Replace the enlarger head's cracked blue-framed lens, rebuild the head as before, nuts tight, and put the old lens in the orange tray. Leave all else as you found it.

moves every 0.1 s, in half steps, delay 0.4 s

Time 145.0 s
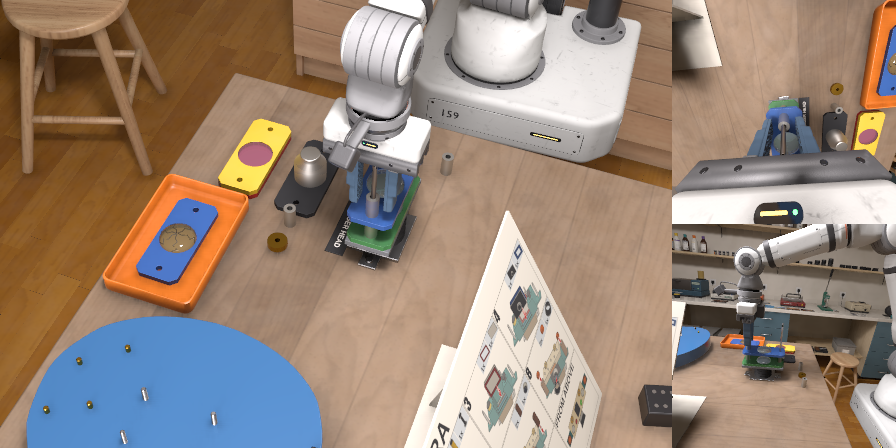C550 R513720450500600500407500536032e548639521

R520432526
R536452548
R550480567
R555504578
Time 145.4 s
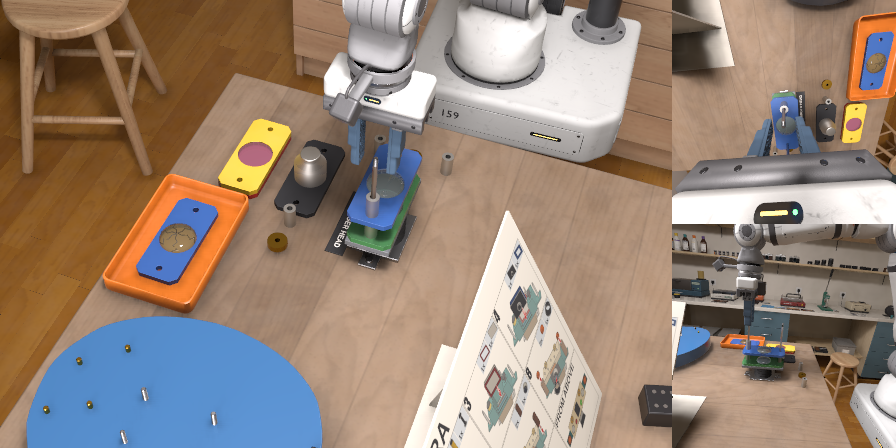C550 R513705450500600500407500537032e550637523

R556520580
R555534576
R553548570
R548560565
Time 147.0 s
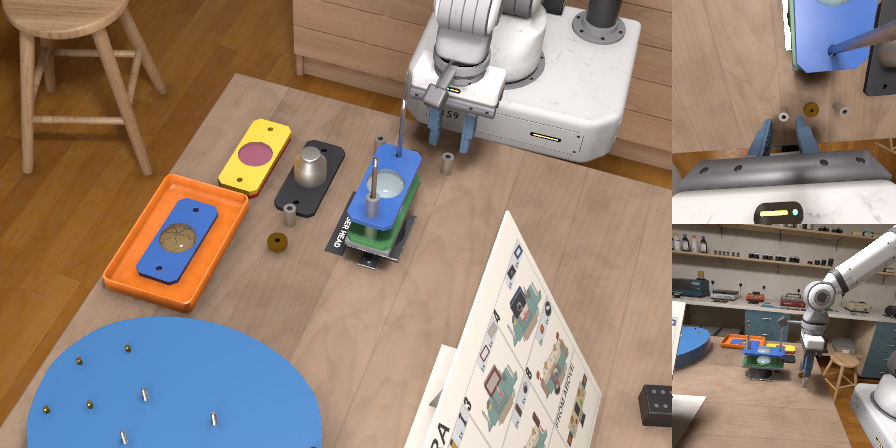C550 R541738490500600500407500536032e564628552

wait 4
R499516496500502500494
R499532496
R499536496
R499532496
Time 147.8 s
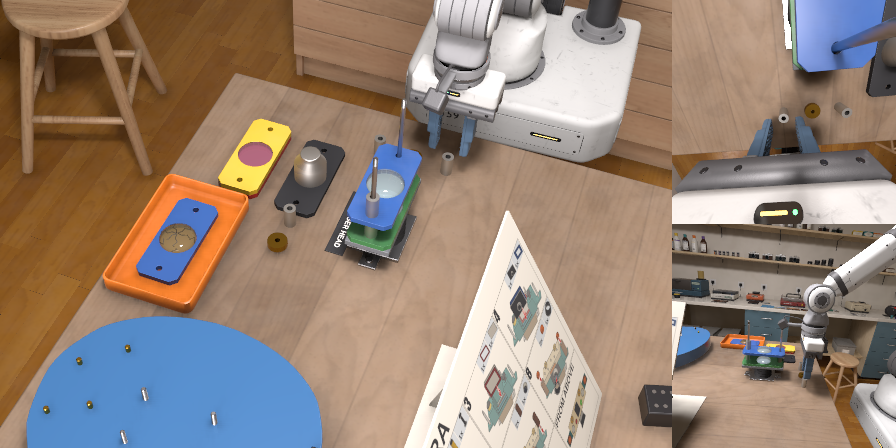C550 R541739490500600500407500536032e564628551

R499518496
hold
hold
R499500496500500500474
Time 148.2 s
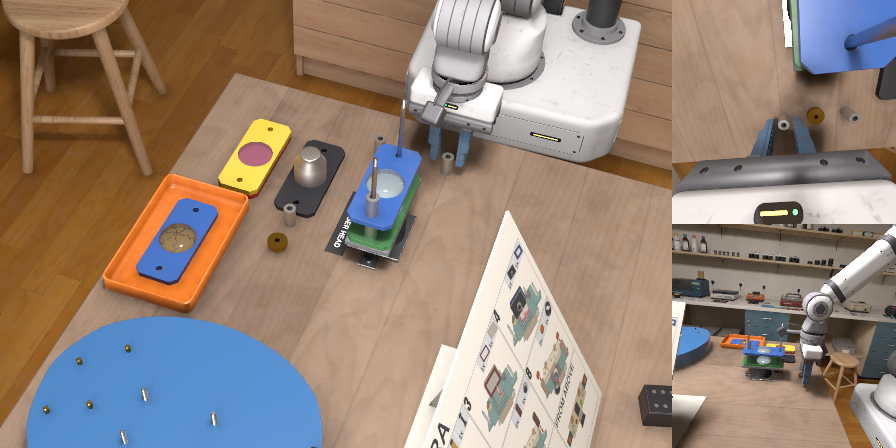C550 R541745490500600500407500537026e563629547

hold
hold
hold
hold
hold
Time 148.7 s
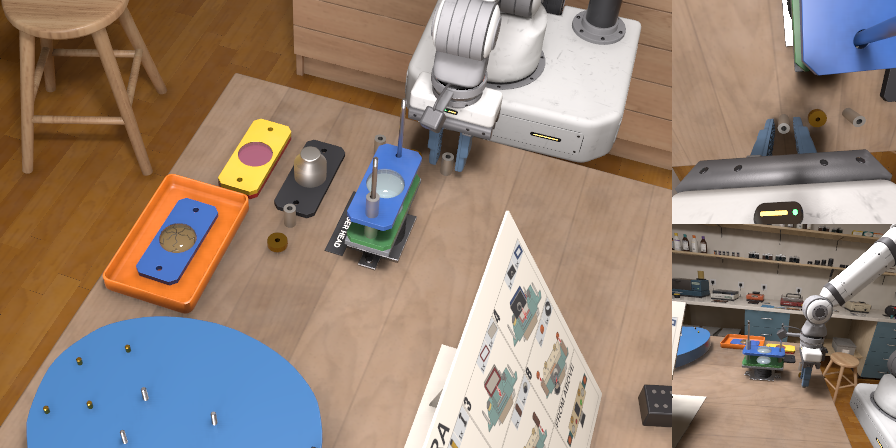C550 R541746490500600500407500537026e562629546

hold
hold
R497492497
R497478497
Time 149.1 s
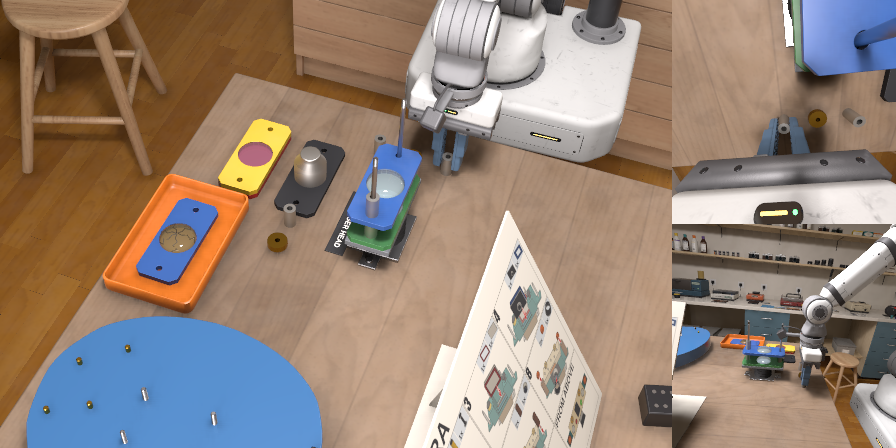C550 R541747490500600500407500537015e562629546

R497450497
R496424493
R488410489
R481406483
R477404479
R477402479
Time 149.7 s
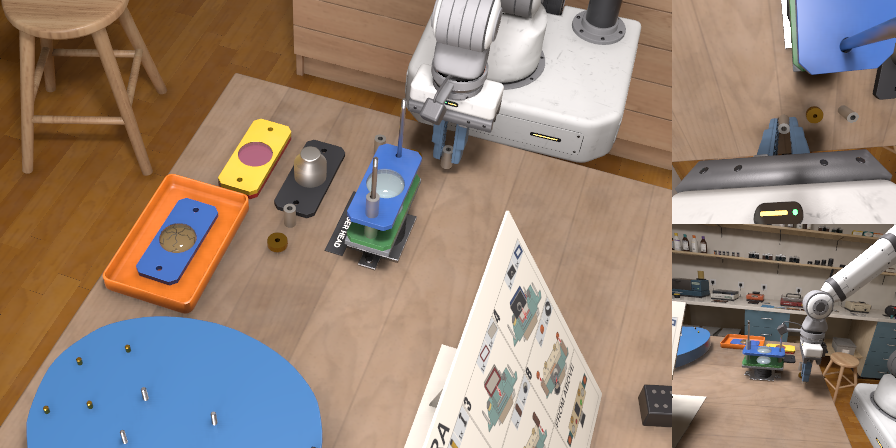C550 R541743490500600500407500537015e563628550

R478402481
R477404479500498500500
R477404477
R472410475
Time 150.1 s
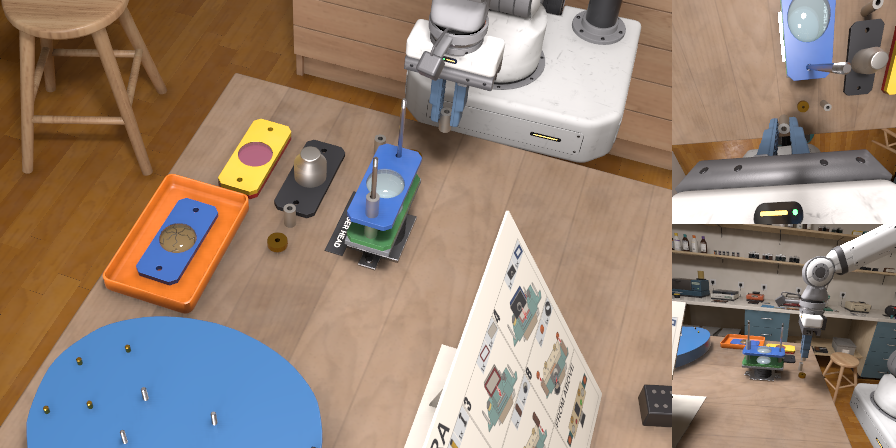C550 R538721487500600500407500537015e566628557

R454436461
R440468449
R450510456
R474538476
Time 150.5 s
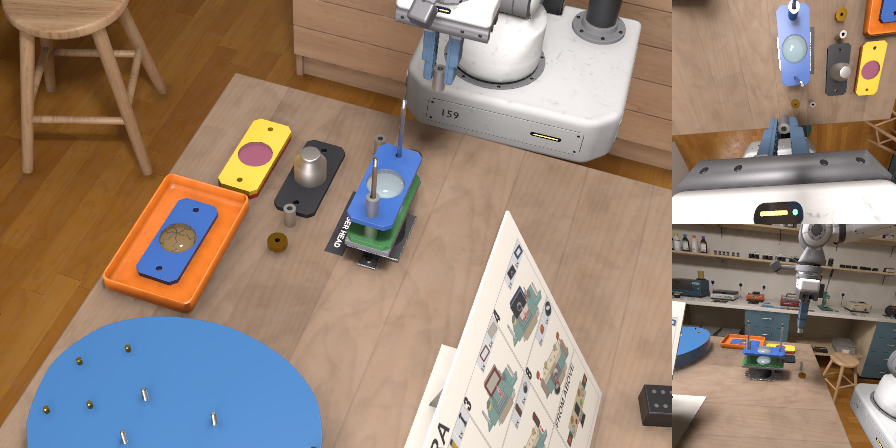C550 R533700483500600500407500537015e566627557

R491532492
R496514495
R497504497
hold
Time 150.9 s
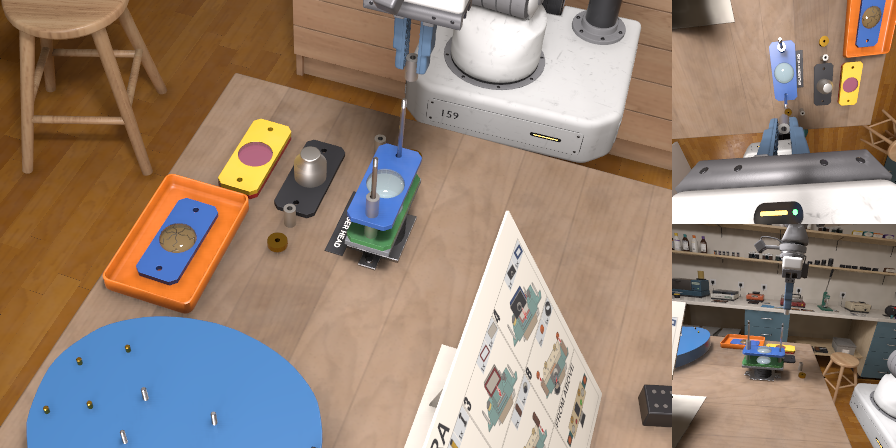C550 R524692475500600500407500537015e561629548

hold
hold
R499506496
R499510496
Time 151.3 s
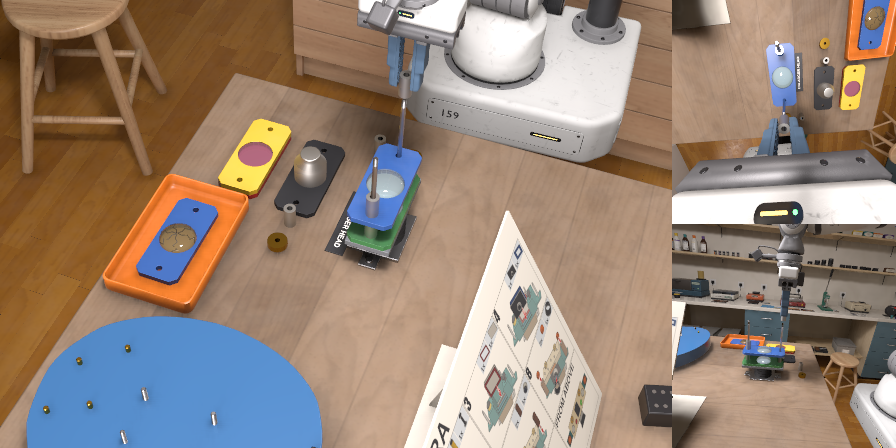C550 R523696474500600500407500537015e560629547

R497514497
R497514497
R497510497
hold
hold
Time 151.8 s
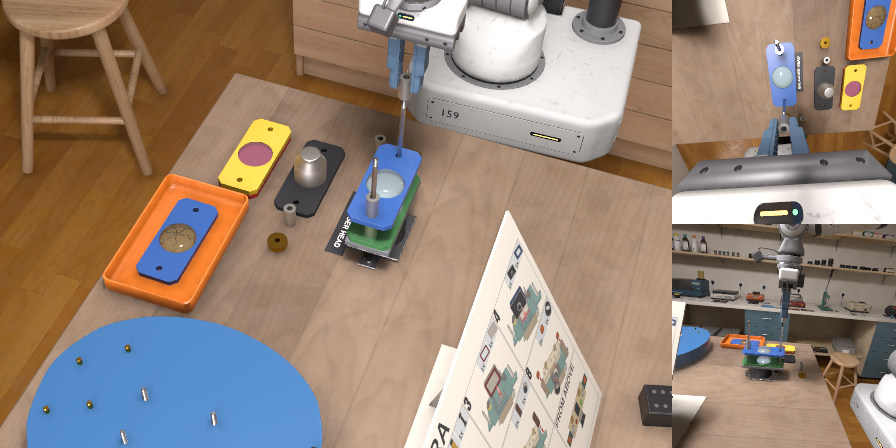C550 R523697474500600500407500537015e560629547

hold
R499514496
R499534496
R497558497
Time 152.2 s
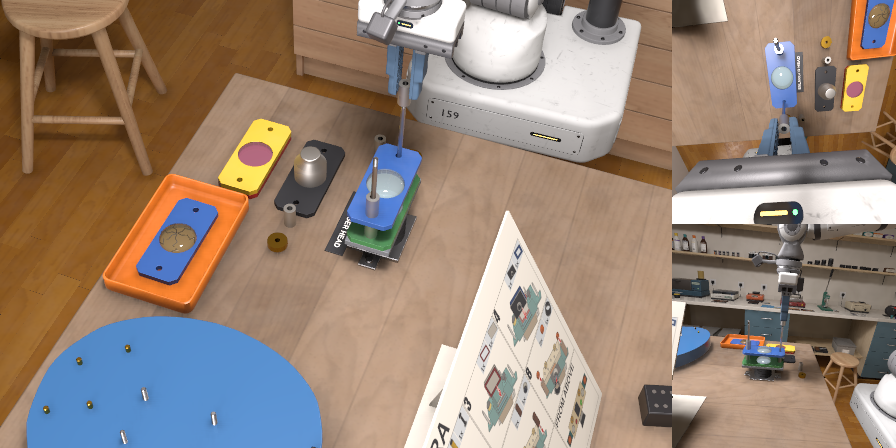C550 R523700474500600500407500537015e560629547

R497574497
R497576497
R497568497
R499548496
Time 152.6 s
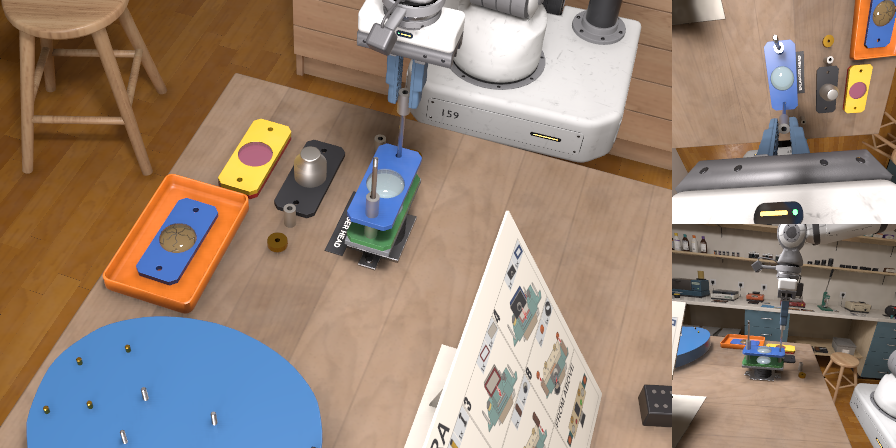C550 R523705474500600500407500537015e560629546

R499530496
hold
R497504497
hold
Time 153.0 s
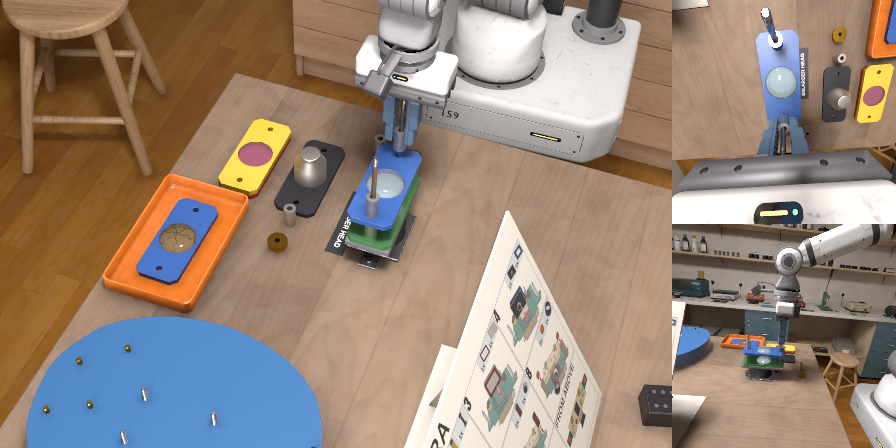C550 R523720474500600500407500536015e558630542

hold
R497502497500502500517
hold
hold
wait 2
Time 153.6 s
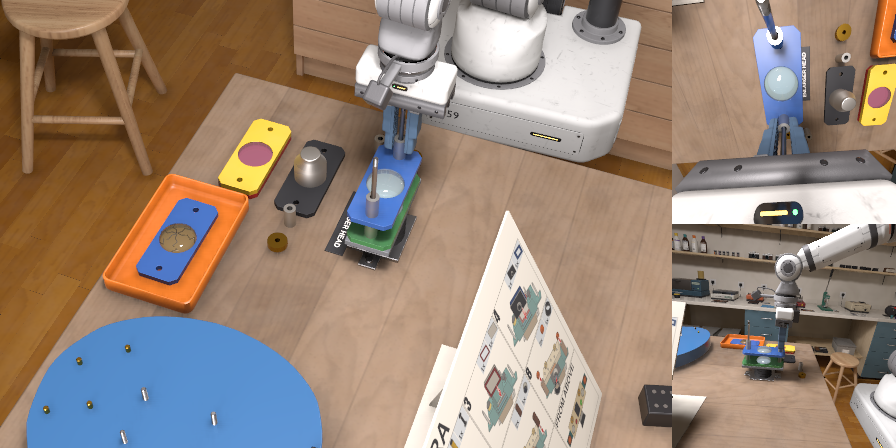C550 R523723474500600500407500536015e557630541

hold
R499492496
R499478496
R497458497
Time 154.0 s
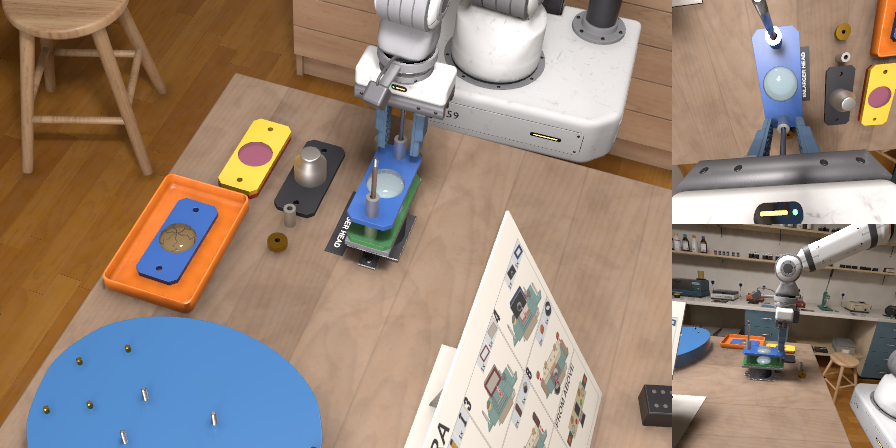C550 R523723474500600500407500537032e557630541

R497438497
R499422496
R499414496
R486418502502498499540
R465430510
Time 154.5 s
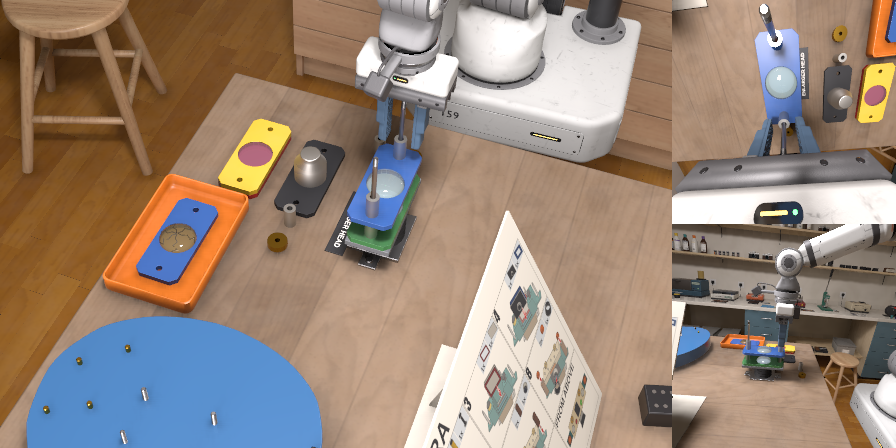C550 R523718474500600500407500537032e558630543

R445462520
R427506527
R421540529
R425560528
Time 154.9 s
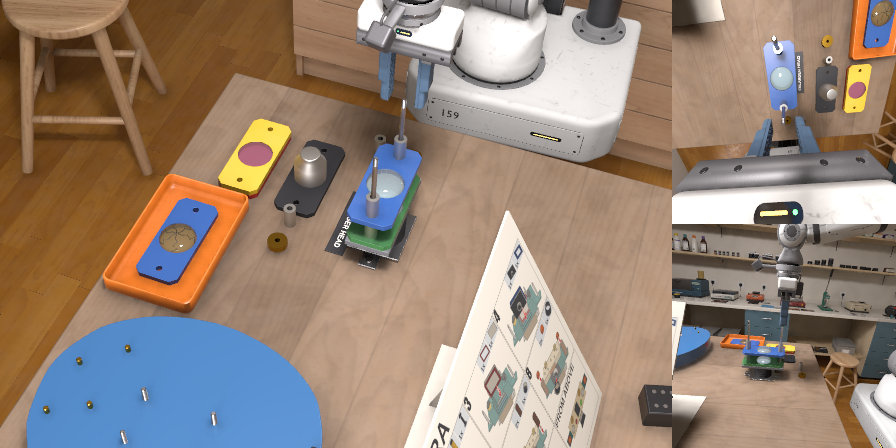C550 R522701475500600500407500537032e560629546

R431568528
R430570526
R430572526
R430572526
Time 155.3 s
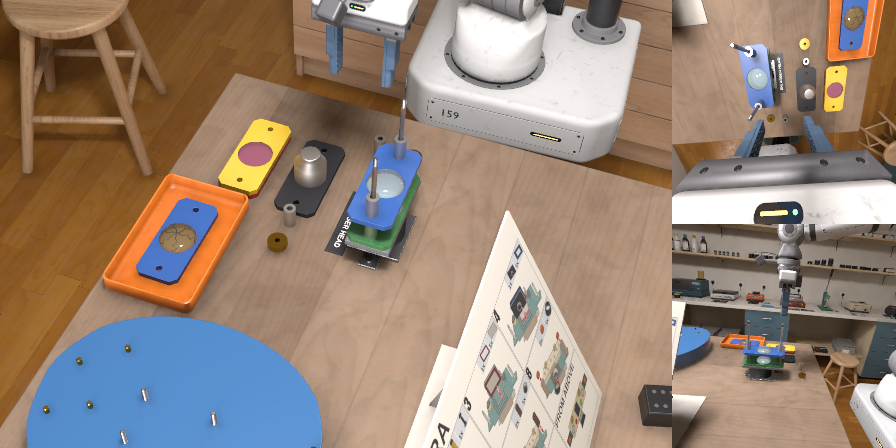C550 R510698480500600500407500537055e557629546

R431570528
R429570527
R436574524
R449578519
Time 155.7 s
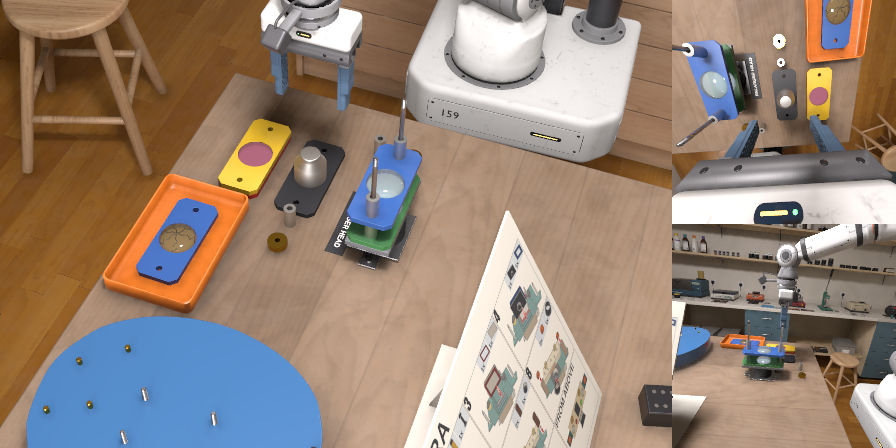C550 R494715487501600500407500536072e550631542

R468570511
R484554502
R494534500
R498514499498502501500
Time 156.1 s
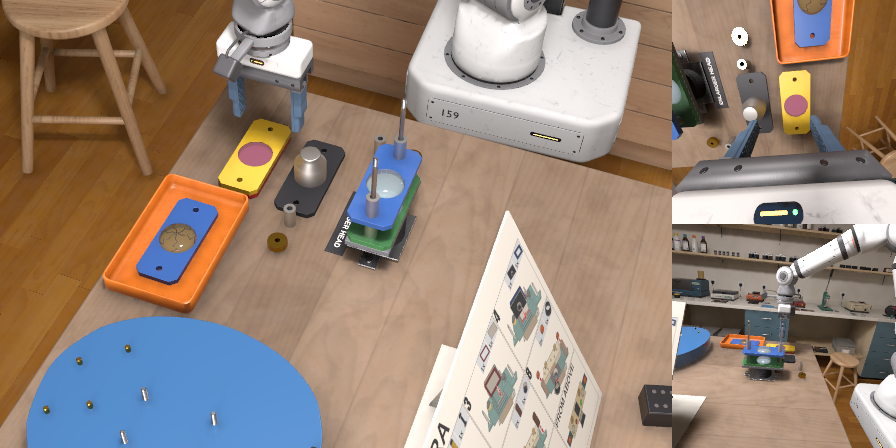C550 R480730493501600500407501536072e540635538

hold
R497500497500500500500
hold
R495508497500500500496
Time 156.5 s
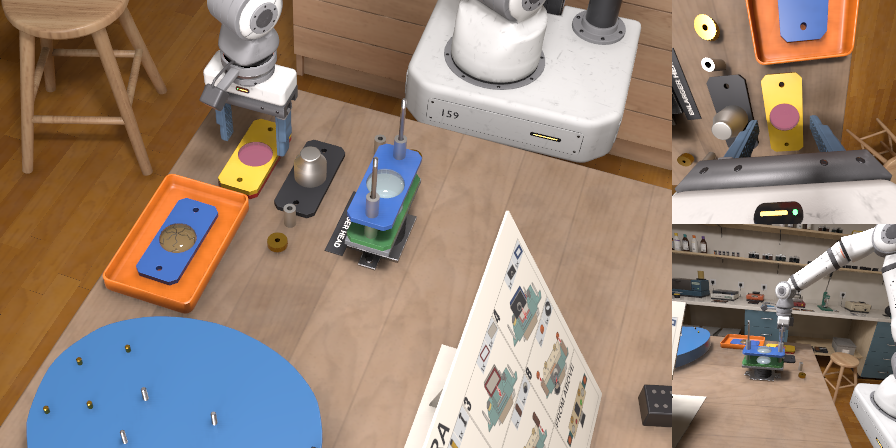C550 R476742494501600500407500536072e534638535

R496518499
R498526499
R498530499502502499500
R497528497
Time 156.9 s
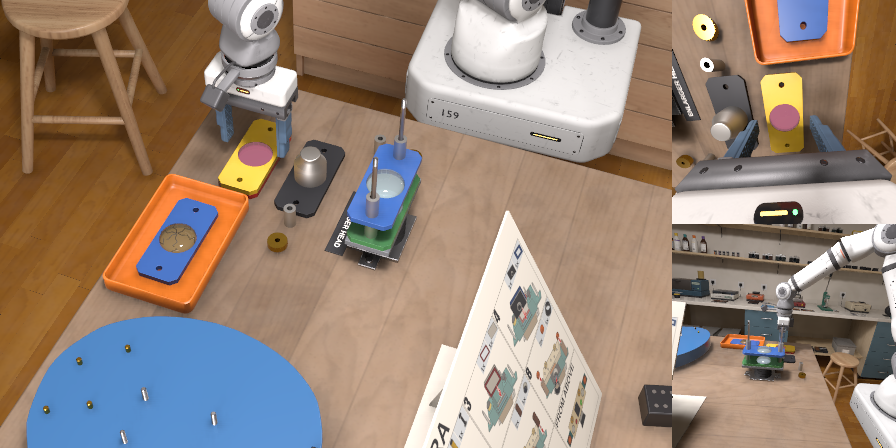C550 R476742494500600500407500537072e534637535

R495524497
R496518499
hold
hold
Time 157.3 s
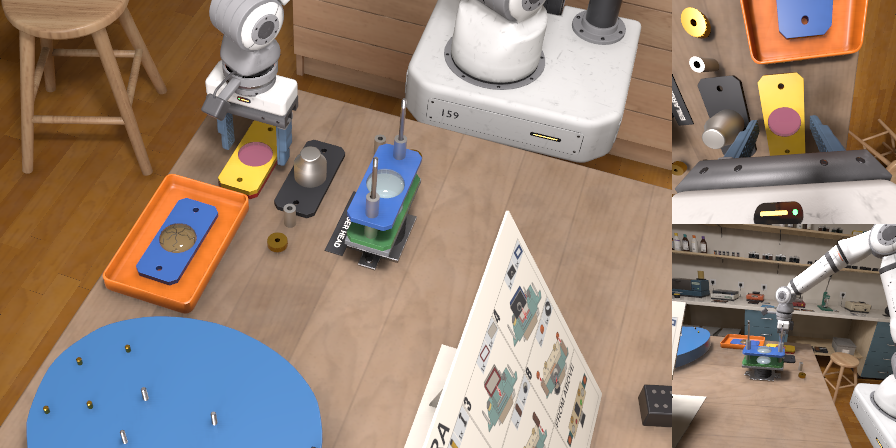C550 R476747495500600500407500537072e532639534

R497502497500500500460
R497502497500500500460
R498502499500500500460
R498502499500500500490
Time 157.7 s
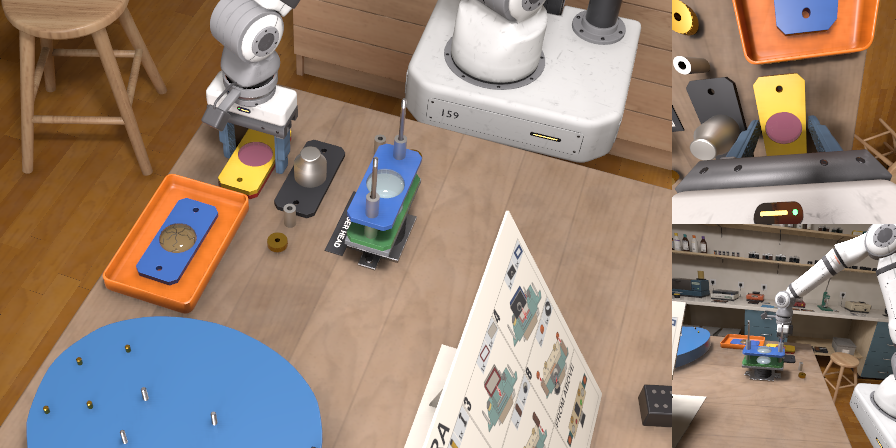C550 R476750495500600500407500538068e531640532

R497502497500500500490
R497502497500500500490
hold
hold
